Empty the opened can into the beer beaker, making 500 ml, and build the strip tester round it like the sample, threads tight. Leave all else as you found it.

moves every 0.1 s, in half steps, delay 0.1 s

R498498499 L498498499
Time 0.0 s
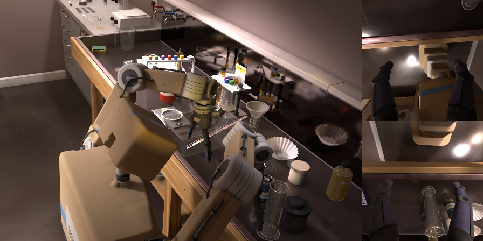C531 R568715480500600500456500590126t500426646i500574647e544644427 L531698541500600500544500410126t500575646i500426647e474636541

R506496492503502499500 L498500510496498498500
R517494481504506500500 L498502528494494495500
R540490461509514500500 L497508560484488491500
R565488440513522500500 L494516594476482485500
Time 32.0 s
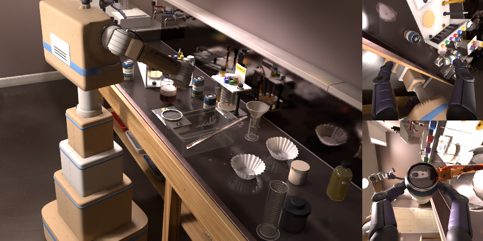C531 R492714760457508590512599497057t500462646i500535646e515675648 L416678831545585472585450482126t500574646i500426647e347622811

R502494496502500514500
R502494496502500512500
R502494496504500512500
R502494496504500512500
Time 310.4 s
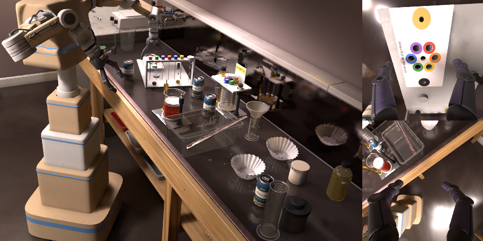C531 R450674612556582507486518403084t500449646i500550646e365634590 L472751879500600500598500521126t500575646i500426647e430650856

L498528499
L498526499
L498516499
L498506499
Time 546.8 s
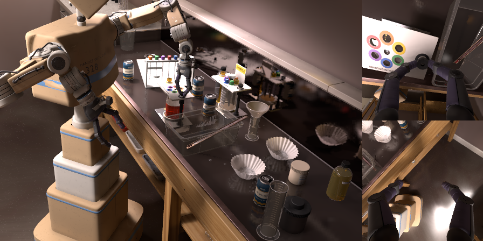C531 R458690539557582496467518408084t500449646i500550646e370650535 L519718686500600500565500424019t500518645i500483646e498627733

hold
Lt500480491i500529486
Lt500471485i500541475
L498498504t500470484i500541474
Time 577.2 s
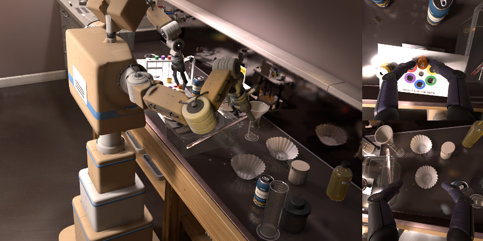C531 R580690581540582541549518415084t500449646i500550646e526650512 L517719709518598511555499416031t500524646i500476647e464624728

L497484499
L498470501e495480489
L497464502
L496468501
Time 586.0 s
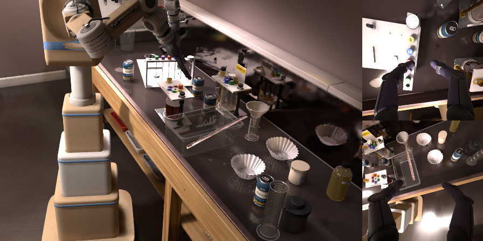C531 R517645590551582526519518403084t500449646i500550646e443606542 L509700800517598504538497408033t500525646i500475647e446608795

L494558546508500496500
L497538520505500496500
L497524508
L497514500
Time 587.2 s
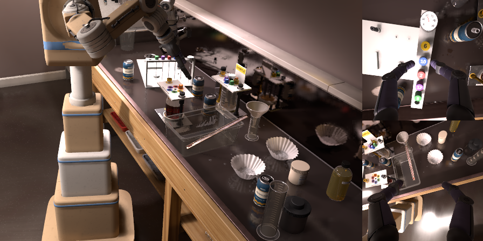C531 R517645590551582526519518403084t500449646i500550646e443606542 L509712807519598508538500408033t500525646i500475647e447616794

hold
hold
L496498499
hold
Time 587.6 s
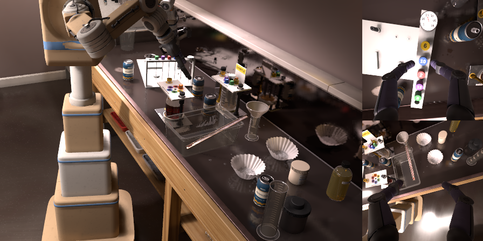C531 R517645590551582526519518403084t500449646i500550646e443606542 L509711807519598508538500408033t500525646i500475647e447616794

hold
L496500499
L496504499
L497514500
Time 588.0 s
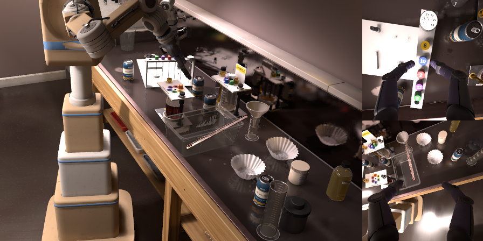C531 R517645590551582526519518403084t500449646i500550646e443606542 L509712807519598508538500408033t500525646i500475647e447616794

L497522500
L496522499
L496516499
L496512499
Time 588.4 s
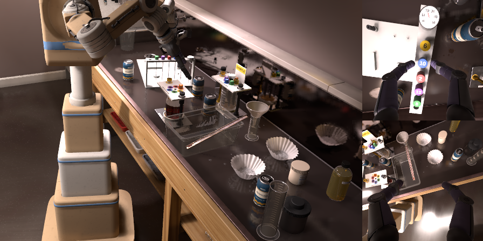C531 R517645590551582526519518403084t500449646i500550646e443606542 L509716807519598508538500408033t500525646i500475647e448619792

hold
L497500500
hold
hold
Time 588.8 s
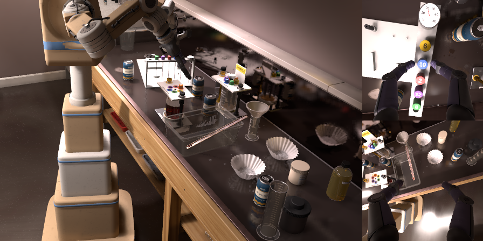C531 R517645590551582526519518403084t500449646i500550646e443606542 L509718807519598508538500408033t500525646i500475647e448621792

hold
Lt500495500i500506500
hold
Lt500495500i500506500
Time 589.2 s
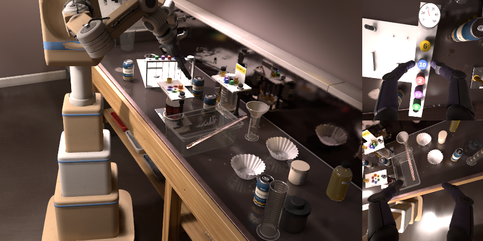C531 R517645590551582526519518403084t500449646i500550646e443606542 L509718807519598508538500408029t500523646i500478647e448621792

Lt500495500i500506500
Lt500495500i500506500
Lt500495500i500506500
Lt500496498i500507497
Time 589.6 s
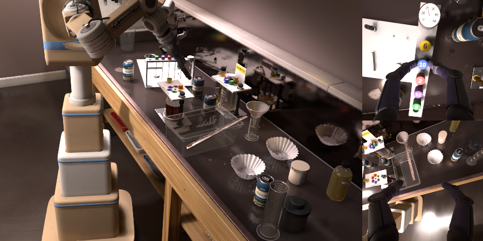C531 R517645590551582526519518403084t500449646i500550646e443606542 L509718807519598508538500408019t500518647i500483648e448621792

Lt500490496i500516493
Lt500484492i500525487
Lt500483492i500525487
L496496499t500482492i500525488
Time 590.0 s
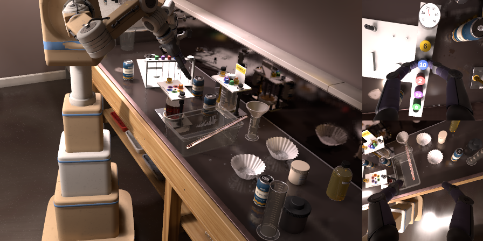C531 R517645590551582526519518403084t500449646i500550646e443606542 L509718807519598508538500408016t500517646i500485646e448621792

L496492499
L494480501
L494460501
L497440500
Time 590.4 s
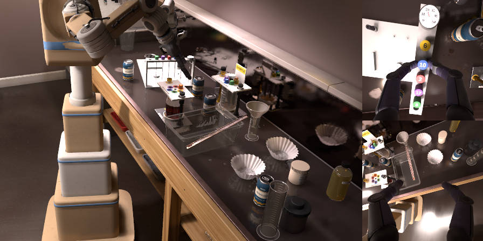C531 R517645590551582526519518403084t500449646i500550646e443606542 L509714807519598508538500408016t500517646i500485646e447618793

L497422500
L496412499
L496412499
L496408499
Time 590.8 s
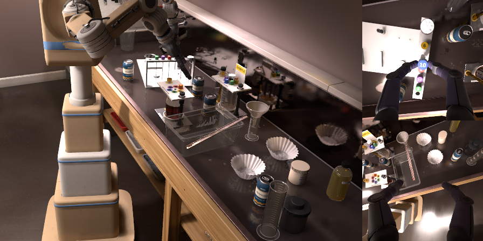C531 R517645590551582526519518403084t500449646i500550646e443606542 L509699807520598508538500408016t500517646i500485646e445609796

L496408499
L495408496500494500500
L495402484500484500500
L492412455500480500500
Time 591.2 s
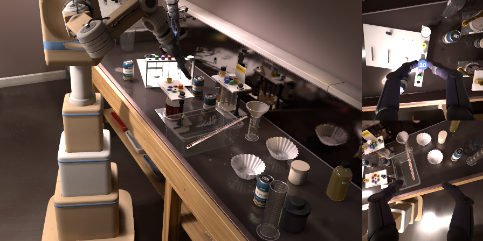C531 R517645590551582526519518403084t500449646i500550646e443606542 L509680806520598509541500409016t500517646i500485646e442598797

L488444415499486502500
L483470388e514470473
L480488383e515474471
L479496403499502502500e516482472
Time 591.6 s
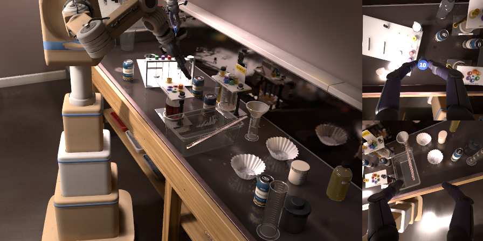C531 R517645590551582525519518403084t500449646i500550646e444606542 L507669788519598510549500413016t500517646i500485646e442590795

L484498436e513486477
L489498466499502502500e509488482
hold
L496500499
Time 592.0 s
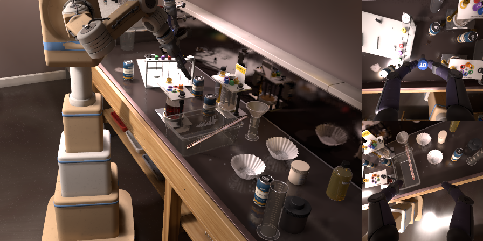C531 R517645590551582526519519404084t500449646i500550646e444606542 L504669775518598510548500412016t500517646i500485646e444586790

L496500502
hold
hold
hold
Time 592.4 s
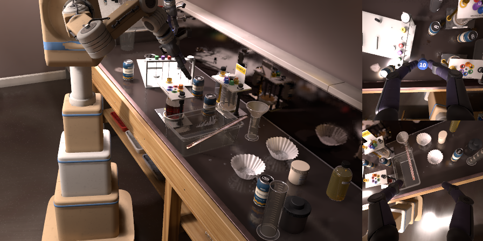C531 R517645590551582526519518404084t500449646i500550646e444606542 L504669775518598510547500412016t500517646i500485646e444586790

B502494505
B506483513
B511471522
B516461530
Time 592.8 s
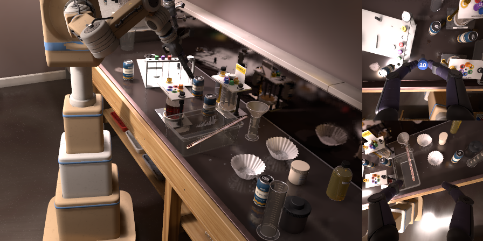C531 R521644590550582526521518404084t500449646i500550646e448606540 L503670775518598510550499413016t500517646i500485646e444586788

B520452537
B522445542
B524442545
B525441547
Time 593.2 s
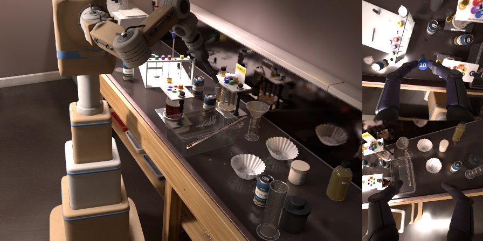C531 R543645584547582532532519407084t500449646i500550646e473606528 L505669766516598512559500419016t500517646i500485646e444586774

B525441547
B523444543
B521449539
B517457533
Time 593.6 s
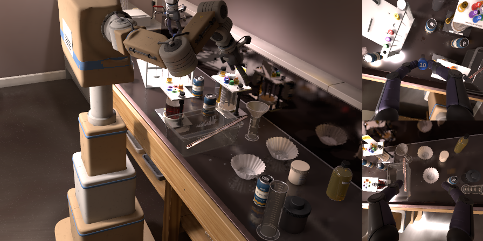C531 R569645582542582538544518412084t500449646i500550646e507606517 L507669757515598514569500428016t500517646i500485646e444586758

B512468525
B508480516
B504491507
hold
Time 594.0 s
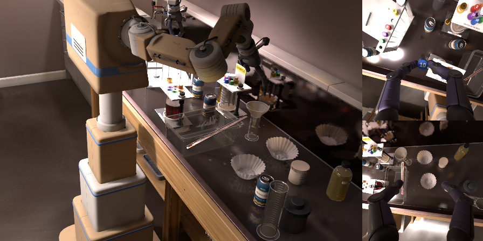C531 R582645582539582541549519415084t500449646i500550646e527606513 L508669753514598515574500432016t500517646i500485646e445586748

hold
hold
hold
hold
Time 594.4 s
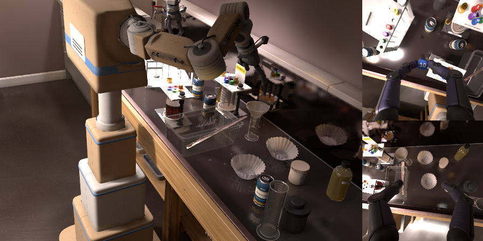C531 R581645583540582541549518415084t500449646i500550646e528606513 L507669754514598515574500432016t500517646i500485646e446586748

hold
hold
hold
hold
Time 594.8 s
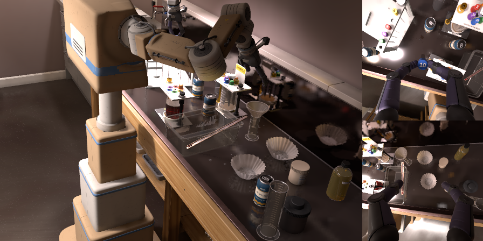C531 R581645582539582541549519415084t500449646i500550646e527606513 L508669753514598515574500432016t500517646i500485646e446586748

hold
L496498483500502500500
L498498463500504500500
L497500433500506500500
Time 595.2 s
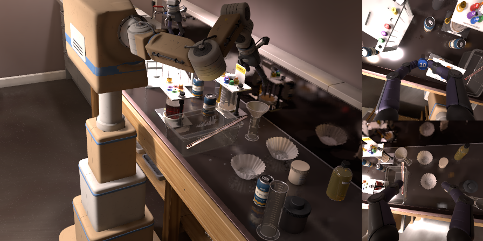C531 R581645582540582541549518415084t500449646i500550646e527606513 L508669750514598515573500431016t500517646i500485646e447586747

L496502405500510500500
L493506386500512500500e532488472
L489510376500516500500e539478461
L483516375499518498500e541484457
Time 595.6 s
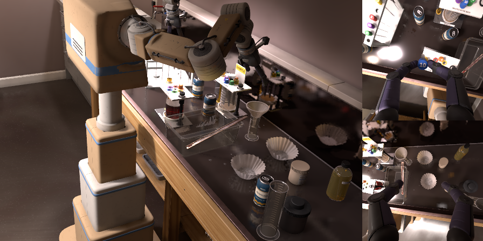C531 R581645582540582541549518415084t500449646i500550646e527606513 L507671730515598515568500426016t500517646i500485646e451584744

L479522383497518499500
L478530400498518501500
L478538419498516501500
L486534452
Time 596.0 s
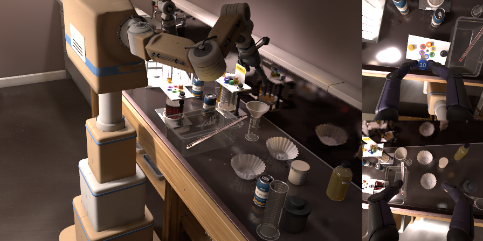C531 R581645582540582541549519415084t500449646i500550646e528606513 L504677707517598513557501418016t500517646i500485646e460583735

L493524485
L496516500
L497508502
L496502500
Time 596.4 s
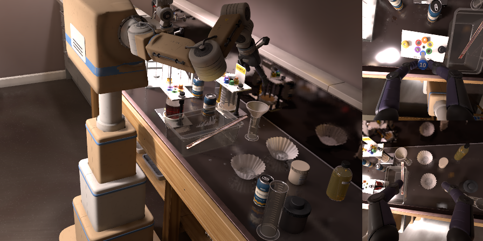C531 R581645583540582541549518415084t500449646i500550646e528606513 L503682703517598512556500417016t500517646i500485646e464587733

L496500500500502500500
hold
hold
hold
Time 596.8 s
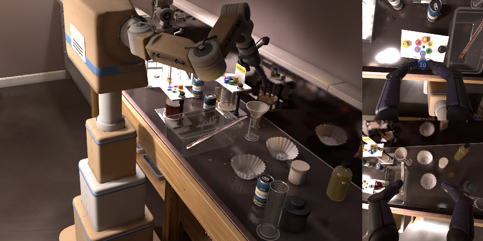C531 R581645582540582541549519415084t500449646i500550646e528606513 L503682703517598512555500416016t500517646i500485646e464587733

hold
L497498502
hold
L497498502
